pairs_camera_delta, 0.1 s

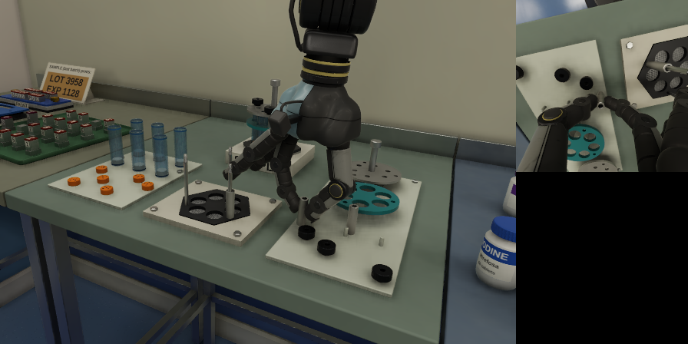R 66 43 573, -10 91 41, -75 -34 57, 7, tips 0 -19 176, 30 122 160, 0 12 177, -30 122 160. Camera 295, 4 -93 -37

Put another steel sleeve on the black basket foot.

position x=+1 y=-9 z=-4 rotation rx=+0.1 ry=+0.0 rz=+0.1 grip=-7 thumb thumb_x=+0 thumb_y=+14 thumb_z=-5 index index_x=+0 index_y=-8 index_z=+6 middle middle_x=+0 middle_y=-14 middle_z=-7 ring ring_x=+0 ring_y=-8 ring_z=+6
